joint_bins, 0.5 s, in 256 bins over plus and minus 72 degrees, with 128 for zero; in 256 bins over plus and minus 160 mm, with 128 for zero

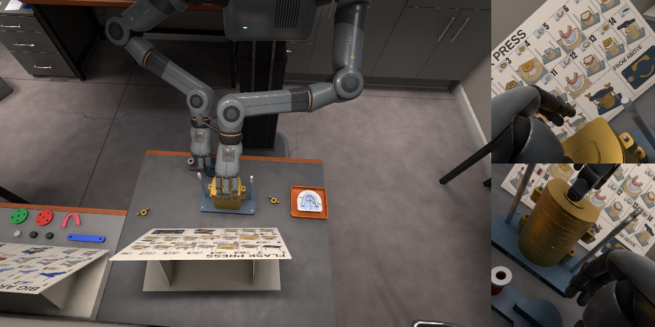R joints 1 65 -54 128 -5 -60 82, 419 -211 71, 2 0 -100, 100 -7 2, 43, tips 17 16 124, 26 75 125, 6 76 125, -13 40 66. L joints 54 11 -71 89 17 -84 81, 543 -137 165, 0 0 -100, -100 6 0, 96, tips 17 11 123, 29 -104 124, 6 -105 125, -18 -104 121. Torso joints 805. Base. Camera 931 -74 926, -50 0 -86, 0 100 0

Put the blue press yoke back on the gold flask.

129 123 126 125 125 126 128 105 127 128 128 128 129 128 128 127 128 128 128 128 128 128 128 128 128 128 128 255 128 128 128 128 128 128 128 128 128 128 128 128 128 128 128 128
